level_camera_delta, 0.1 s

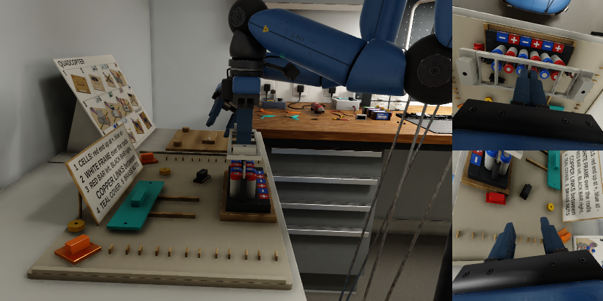R -10 204 897, -33 69 -65, -81 -56 -17, 45. L 40 178 685, 0 100 0, -3 0 -100, 4. Base. Camera 312, 1 29 96, 100 -3 0

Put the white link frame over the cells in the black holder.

R500500500 L500507499500499500496 B500500500
